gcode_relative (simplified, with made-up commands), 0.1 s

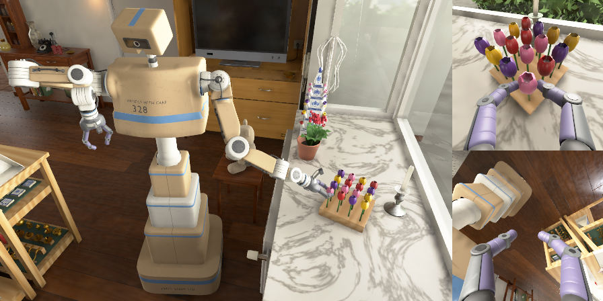R 245 -205 434, -15 -5 -99, 62 -78 -5, 36, tips 0 -27 146, 0 26 147. L 190 788 143, -18 81 -56, 98 22 0, 26, tips 0 22 145, 0 -21 146. Base. Camera 1269 385 1110, -82 -5 -56, -5 100 -2

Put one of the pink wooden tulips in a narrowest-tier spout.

T1 G91 G1 X0.0 Y0.0 Z0.0 A0.0 B0.0 C0.0 S35.8
T2 G91 G1 X-0.6 Y-0.1 Z10.7 A0.0 B0.0 C0.0 S10.9
